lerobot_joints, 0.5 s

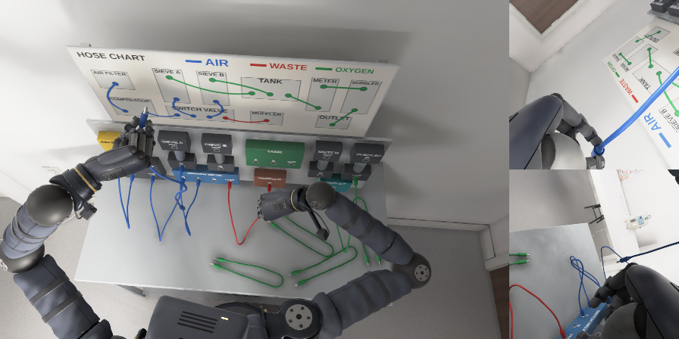R joints 67 78 -46 127 115 -69 -59, 406 -224 370, 41 7 -91, -17 99 0, 18, tips 15 23 124, 15 70 126, 7 43 74, -10 40 66, -22 40 59. L joints 108 31 -40 100 84 -61 -62, 482 32 800, 94 -34 -2, 34 94 0, 1, tips 10 -34 124, 16 -57 126, 7 -45 63, -10 -43 56, -22 -42 51. Torso joints 815. Base. Camera 54 -120 1442, 41 -7 -91, -18 -98 -1
{"right_j1.pos": 66.9, "right_j2.pos": 78.1, "right_j3.pos": -45.9, "right_j4.pos": 127.2, "right_j5.pos": 115.5, "right_j6.pos": -69.2, "right_j7.pos": -59.5, "right_grip.pos": 19, "right_thumb_x.pos": 14.9, "right_thumb_y.pos": 23.3, "right_thumb_z.pos": 124.2, "right_index_x.pos": 15.1, "right_index_y.pos": 70.3, "right_index_z.pos": 125.6, "right_middle_x.pos": 6.5, "right_middle_y.pos": 43.1, "right_middle_z.pos": 73.5, "right_ring_x.pos": -9.7, "right_ring_y.pos": 40.4, "right_ring_z.pos": 66.2, "right_little_x.pos": -21.7, "right_little_y.pos": 39.6, "right_little_z.pos": 59.2, "left_j1.pos": 108.3, "left_j2.pos": 30.9, "left_j3.pos": -39.7, "left_j4.pos": 99.9, "left_j5.pos": 84.0, "left_j6.pos": -61.4, "left_j7.pos": -62.0, "left_grip.pos": 2, "left_thumb_x.pos": 9.8, "left_thumb_y.pos": -34.4, "left_thumb_z.pos": 124.1, "left_index_x.pos": 15.8, "left_index_y.pos": -56.7, "left_index_z.pos": 125.9, "left_middle_x.pos": 6.7, "left_middle_y.pos": -45.0, "left_middle_z.pos": 62.8, "left_ring_x.pos": -10.1, "left_ring_y.pos": -43.3, "left_ring_z.pos": 55.6, "left_little_x.pos": -22.0, "left_little_y.pos": -42.1, "left_little_z.pos": 50.7, "t1.pos": 814.8, "forward.pos": 0.0, "left.pos": 0.0, "turn_left.pos": 0.0}

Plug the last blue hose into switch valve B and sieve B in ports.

{"right_j1.pos": 66.9, "right_j2.pos": 78.1, "right_j3.pos": -45.9, "right_j4.pos": 127.2, "right_j5.pos": 115.4, "right_j6.pos": -69.2, "right_j7.pos": -59.4, "right_grip.pos": 19, "right_thumb_x.pos": 14.8, "right_thumb_y.pos": 23.4, "right_thumb_z.pos": 124.3, "right_index_x.pos": 15.0, "right_index_y.pos": 70.8, "right_index_z.pos": 125.1, "right_middle_x.pos": 6.5, "right_middle_y.pos": 43.2, "right_middle_z.pos": 73.7, "right_ring_x.pos": -9.7, "right_ring_y.pos": 40.4, "right_ring_z.pos": 66.3, "right_little_x.pos": -21.5, "right_little_y.pos": 39.6, "right_little_z.pos": 58.8, "left_j1.pos": 108.3, "left_j2.pos": 30.9, "left_j3.pos": -39.7, "left_j4.pos": 99.8, "left_j5.pos": 84.0, "left_j6.pos": -61.4, "left_j7.pos": -62.1, "left_grip.pos": 0, "left_thumb_x.pos": 14.1, "left_thumb_y.pos": -50.5, "left_thumb_z.pos": 119.0, "left_index_x.pos": 18.5, "left_index_y.pos": -40.0, "left_index_z.pos": 119.4, "left_middle_x.pos": 6.7, "left_middle_y.pos": -45.0, "left_middle_z.pos": 63.0, "left_ring_x.pos": -10.2, "left_ring_y.pos": -43.6, "left_ring_z.pos": 55.5, "left_little_x.pos": -21.4, "left_little_y.pos": -41.3, "left_little_z.pos": 51.0, "t1.pos": 814.8, "forward.pos": 0.0, "left.pos": 0.0, "turn_left.pos": 0.0}
